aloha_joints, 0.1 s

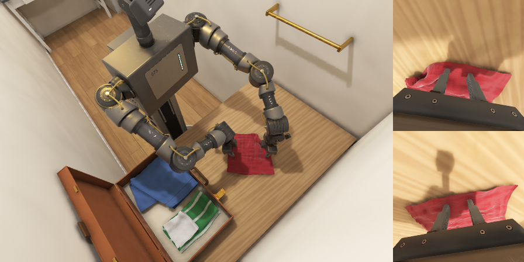R joints 64 1 -98 85 -68 -36 134, 461 35 803, 22 14 -97, -54 84 0, 41. L joints 76 5 -112 46 -64 8 -3, 608 147 805, -4 -3 -100, 67 -74 0, 41. Torso joints 810. Base. Camera 749 -359 1927, -41 28 -87, 74 66 -14
[1.325, 0.093, -1.954, 0.807, -1.110, 0.141, -0.047, 0.37, 1.119, 0.022, -1.708, 1.486, -1.180, -0.630, 2.344, 0.38, 0.810, 0.000, 0.000, 0.000]

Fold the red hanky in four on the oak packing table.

[1.314, 0.094, -1.956, 0.803, -1.100, 0.136, -0.051, 0.37, 1.112, 0.019, -1.712, 1.476, -1.169, -0.634, 2.334, 0.38, 0.810, 0.000, 0.000, 0.000]
